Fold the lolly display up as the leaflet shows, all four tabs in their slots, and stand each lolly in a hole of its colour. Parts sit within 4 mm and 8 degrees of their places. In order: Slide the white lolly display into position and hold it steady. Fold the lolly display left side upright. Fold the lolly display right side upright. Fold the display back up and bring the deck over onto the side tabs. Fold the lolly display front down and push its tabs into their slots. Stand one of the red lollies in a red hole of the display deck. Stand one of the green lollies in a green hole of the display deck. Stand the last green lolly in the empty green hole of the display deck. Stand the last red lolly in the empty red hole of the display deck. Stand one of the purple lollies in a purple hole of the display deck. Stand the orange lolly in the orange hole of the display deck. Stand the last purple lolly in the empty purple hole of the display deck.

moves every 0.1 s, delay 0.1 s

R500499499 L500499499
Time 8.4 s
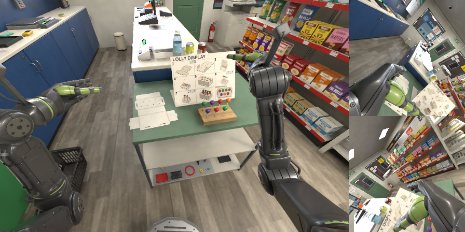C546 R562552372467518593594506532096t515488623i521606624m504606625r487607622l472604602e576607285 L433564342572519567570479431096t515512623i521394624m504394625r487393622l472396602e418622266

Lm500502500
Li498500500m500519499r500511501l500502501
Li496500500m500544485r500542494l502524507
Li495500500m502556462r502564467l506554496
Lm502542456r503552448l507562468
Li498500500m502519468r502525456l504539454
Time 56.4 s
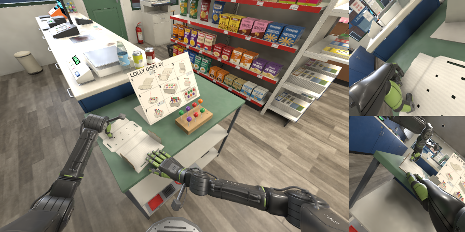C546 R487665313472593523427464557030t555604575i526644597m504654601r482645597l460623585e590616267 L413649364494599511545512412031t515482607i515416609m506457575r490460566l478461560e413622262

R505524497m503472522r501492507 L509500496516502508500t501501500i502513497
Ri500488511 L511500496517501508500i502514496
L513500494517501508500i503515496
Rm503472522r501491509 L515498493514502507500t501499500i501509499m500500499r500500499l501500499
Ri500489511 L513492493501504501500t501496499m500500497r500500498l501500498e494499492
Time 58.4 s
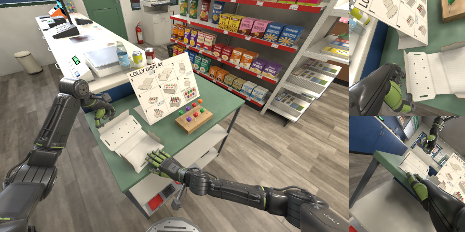C546 R486665313472593523427463557030t555604575i527643597m505654602r483645598l460623585e590616267 L422620351490594467475466409028t516483607i516424607m506456574r490459566l478461559e401601282

Rr500494507 L504493496493522499500i500502500e487476509
Ri499489511r500492508 L503494498494522498500e490478507
Rr500493507 L501496500496522497500i500500501e491479506
L498500503499520495500e494486504
Rr500494506 L494509508504510488500i500499501
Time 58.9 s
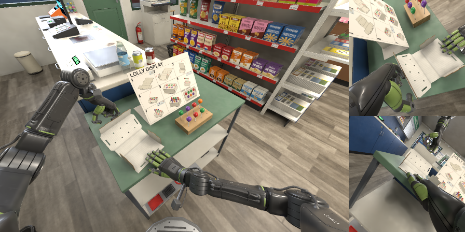C546 R486665313472593523427463557030t555604575i527643597m505654602r483645598l460623585e590616267 L424616350477590464438458434027t516483607i516425607m506456574r490459566l478461559e395588287

L492518512507500482500
Rr500493506 L491526513508494479500i500498500
Rr500493507 L494530512506491480500i500497500
L499534508504490482500
Rr500493507 L505535504502492485500i500496501
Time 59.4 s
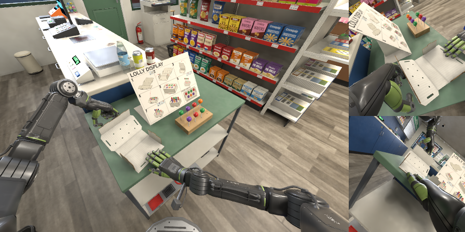C546 R487665313472593523427464557030t555604575i527643597m504654602r482645597l460623585e590616267 L421626355505596474430485430027t516483607i516426607m506456574r490459566l478461559e394594281

L510535500500494488500i499496501
L515535496498495490500i499496502
L517531491498497493500
L520526487498499496500
Ri500490510r500493508 L524521483498500498500
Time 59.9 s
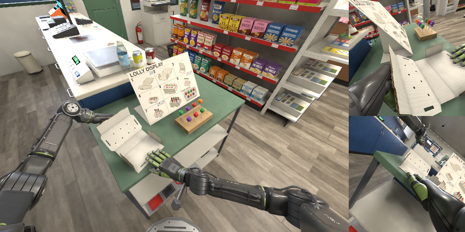C546 R486665313472593523427463557030t555604575i527643597m504654602r482645597l460623585e590616267 L427643355530592476437500422029t516483607i516421608m506456574r490459566l478461559e397604275

Rm503471522 L524516482499500499500i500501500
L516509488i500502500
Rr500493507
Li500501499
L501501501
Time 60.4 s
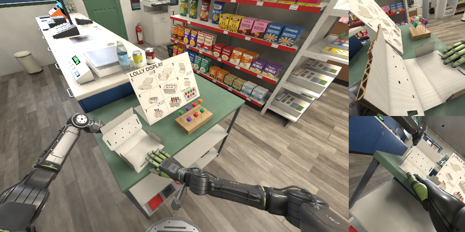C546 R486665313472593523427464557030t555604575i527643597m504654602r482645598l460623585e590616267 L436649348532591474437500422029t516483607i516423608m506456574r490459566l478461559e398609269

hold
hold
L504492500t500501500
Rm502472522 L507484499500499503500
L509480497501495507500
L510480494501492511500
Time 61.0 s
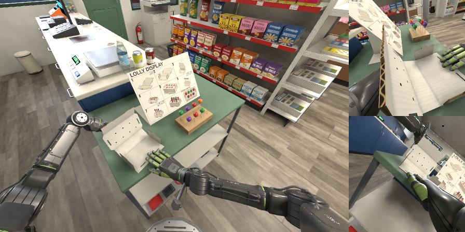C546 R486665313472593523427463557030t555604575i527643597m504654602r482645597l460623585e590616267 L438645347530592475438499421029t516483607i516423607m506456574r490459566l478461559e397609269

L510483492499488514500
Rm503472522 L511488492498484517500t501500500
Rr501493507 L511492492496482517500t502500500
L511494492494481516500t503500500
L510496494492480514500
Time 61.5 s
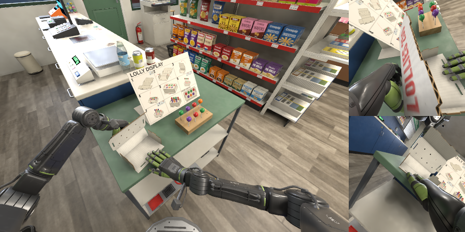C546 R486665313472593523427464557030t555604575i527643597m504654602r482645597l460623585e590616267 L442638342510597477464482409029t514483607i516423607m506456574r490459566l478461559e394607267

L510498497492479512500t504500500
L509499499493477510500
L510500501493476508500
L511502502494475505500
L511503503496475502500
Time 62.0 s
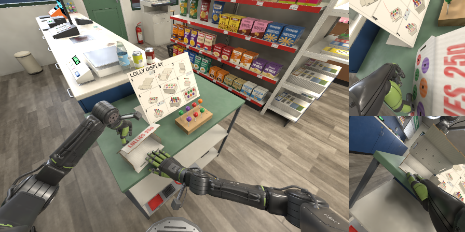C546 R486665313472593523427464557030t555604575i527643597m504654602r483645597l460623585e590616267 L447637340505594467508467406029t516483607i516423607m506456574r490459566l478461559e401608275

L513504502497475501500
L515506501498477501500
Rr500494507 L512507499499485501500
L508507499t505502500
Lt507503500
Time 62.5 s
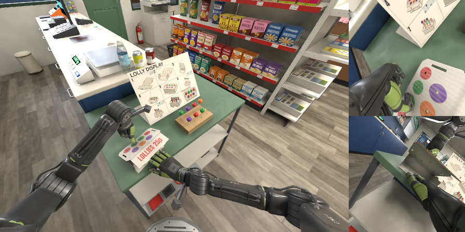C546 R487665313472593523427464557030t555604575i527643597m504654602r482645597l460623585e590616267 L452638341516594468541465416026t513481606i516423607m506456574r490459566l478461559e411612279

hold
Lt505503501
L502505500
Ri499489510 Lt504504501
Rr500493506
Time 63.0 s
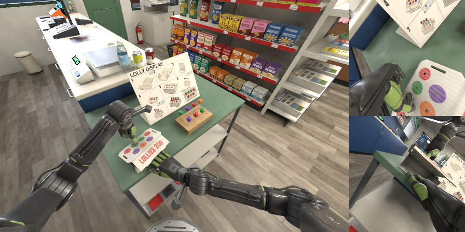C546 R486665313472593523427464557030t555604575i527644597m504654601r482645597l460623585e590616267 L453639341516594468541465416028t517482606i516423607m506456574r490459566l478461559e411612279

Rm502472522
Rr500494506
Rr500493507
Rr500494507 L501505500
L499505501t502503500
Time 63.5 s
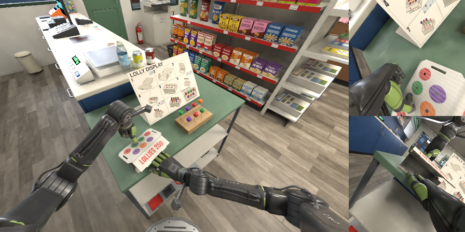C546 R486665313472593523427464557030t555604575i527643597m504654601r482645597l460623585e589616267 L453639341516594468541465416029t517483607i516423607m506456574r490459566l478461559e411612279

L498505502
L497505503t501502500
Ri500489511 L496504504
L494504505t500500499
Rm503472522 L494505505t499499499
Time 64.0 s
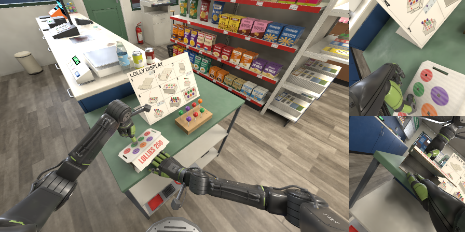C546 R486665314472593523427464557030t555604575i527643597m504654601r482645597l460623585e589616268 L452638342516593468541464416031t518486607i516423607m506456574r490459566l478461559e411612279

L494506504
Rr501493507 L495507503t499499499
L497508502
L498508501t499499499
L499509500t499500500
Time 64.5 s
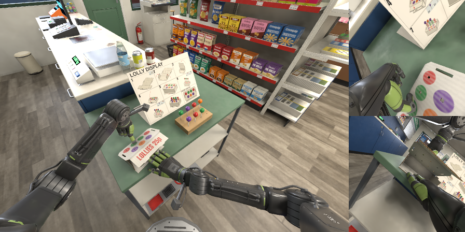C546 R486665314472593523427464557030t555604575i527643597m504654602r482645597l460623585e589616268 L450639344516594468541465416029t517483607i516423607m506456574r490459566l478461559e410611279

L499509499
hold
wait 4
Rr500494507 L501508498
L502508497
L503508496
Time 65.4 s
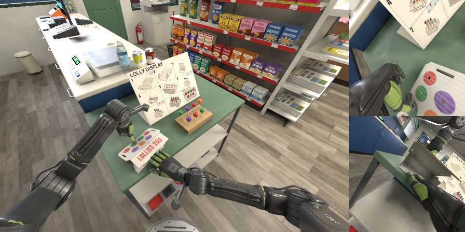C546 R486665313472593523427464557030t555604575i527643597m504654602r483645597l460623585e589616268 L450640344516593468541464416028t516482606i516423607m506456574r490459566l478461559e410611279

Ri499489511r500494506 L504509495t501502501
L504509495t501503501
L504509495t502505501
hold
Rr500494506 Lt502507502
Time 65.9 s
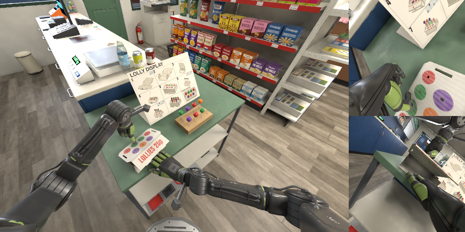C546 R486665313472593523427464557030t555604575i527643597m504654601r482645597l460623585e590616267 L451640343516594469541465416025t515479606i516423607m506456574r490459566l478461559e411612279

Lt503508502
Lt503509502
Lt503510502
Lt503511501
Lt503511501
Lt504511501
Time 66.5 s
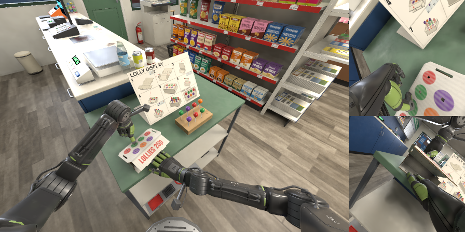C546 R486665313472593523427464557030t555604575i527643597m504654602r482645597l460623585e590616267 L451640343516594469541465416026t515480607i516423607m506456574r490459566l478461559e411612279

hold
Rm502473522 Lt504509500
Rr500494507
Lt503506500
Lt503503499
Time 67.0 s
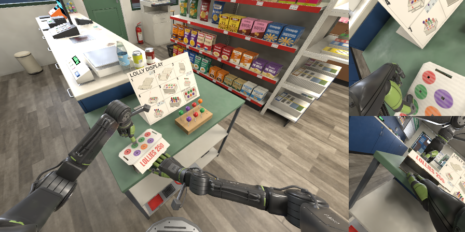C546 R486665313472593523427464557030t555604575i527644597m504654601r482645597l460623585e590616267 L451640343516593468541464416033t516487608i516423607m506456574r490459566l478461559e411612279

Rm502472522
Rr500494506 L499510500t502500499
L498512501t502500498
Rm503471522 L497513502t501498498
Rr501493507 L496513502t501497498
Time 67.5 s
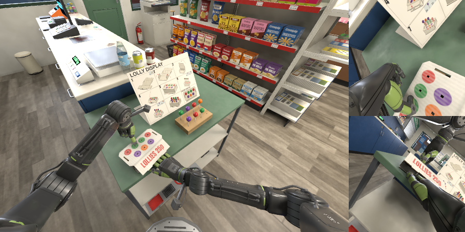C546 R486665314472593523427464557030t555604575i526644597m504654601r482645597l460623585e589616268 L451640343516593468541464416034t517488608i516423607m506456574r490459566l478461559e411612280

L496514503t501496498
L495515503t500495497
Lt500494497
Lt499493496
Ri500488511m503472522 Lt499492496
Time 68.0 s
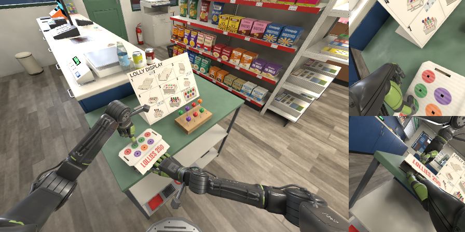C546 R486665315472593523426464558030t555604575i526644597m504654601r482645597l460623585e589616270 L451640344517593468540464416034t518488608i516423607m506456574r490459566l478461559e410612280

hold
hold
Lt499497498
hold
Lt499500499
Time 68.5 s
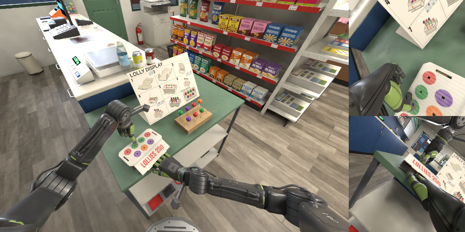C546 R486665314472593523426464557030t555604575i527643597m504654601r482645597l460623585e589616269 L450640344516593468541464416026t517480605i516423607m506456574r490459566l478461559e410612280

hold
R504523497 Lt499502500
R503517496m503473522 L497513500
R502510494 L497511499t499503500
R501504494i500489511r500494507 L497509499
R500500493i500490510 L497508498t500502500
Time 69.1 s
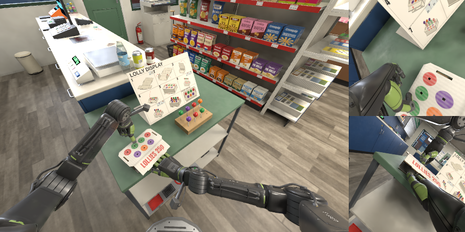C546 R486663313474594521426467559028t555604575i526641599m504652604r482643600l460623585e589615269 L450640344516593468541464416027t516482606i516423607m506456574r490459566l478461559e411611279

R499497493 Lt500502500
R500495491m503476517r501496504 Lt500502500
R510497484m504481514r501502498e507492504
R521502478i501498501m504485510r500505495e518492494 Lt500502500
R528504476i500505495m503488508r500505494e524492487
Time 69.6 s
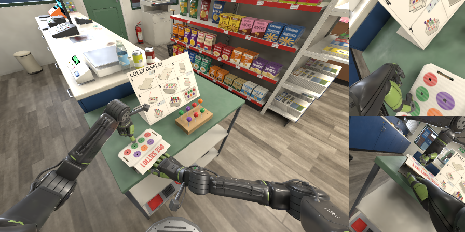C546 R489659308479596517425472560019t555604575i526632608m506643613r483639604l460623585e591613270 L450640343516593468541464416028t516483606i516423607m506456574r490459566l478461559e411611279

R529504476i500508493m501489507r499504495e525492483 Le496500496
R528500477i500509492m500494504e524490483
R525494479i500507493m499496503e523488486
R516483487m498504497e516488496
R504474496m497515488e507490506 Lt499503500
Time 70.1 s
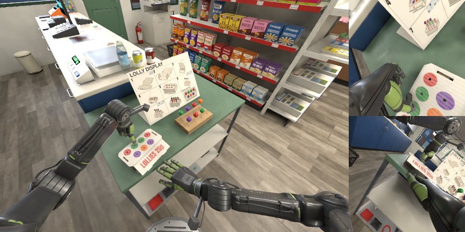C546 R502657296481597516424475561021t555604575i527642598m507636617r482645598l460623585e604608261 L450640344516593468541464416028t516483606i516423607m506456574r490459566l478461559e410611279

R491479506m498515487e494496515
R483491513e485503518 Lt500503501
R487503510m500504495e487505511
R494509504m500502498
R497512501m499502498
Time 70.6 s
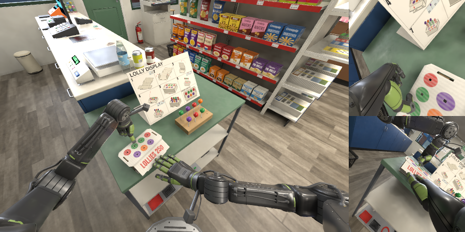C546 R498652300481597515424476561030t555604575i527644597m505653603r482645597l460623585e602607267 L450640344516593468541464416029t516484607i516423607m506456574r490459566l478461559e410610279

R496512501
R495511503m499501498 L499508496
R494509504m500501498
R494507505m500499500 L498508496
R494505505m500498503 Lt500501500
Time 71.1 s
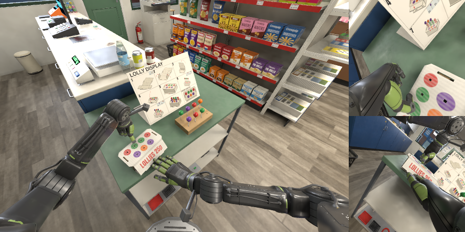C546 R496658302481597516424475560031t555604575i527644597m504656598r482645597l460623585e598610266 L450640344516593468541464416030t516484607i516423607m506456574r490459566l478461559e410610279

R495502504m500498502 L498508497
R496499502m500498502 L498508497
Rm500497503 Lt499500500
hold
R499500501m500499502
Rm500499502
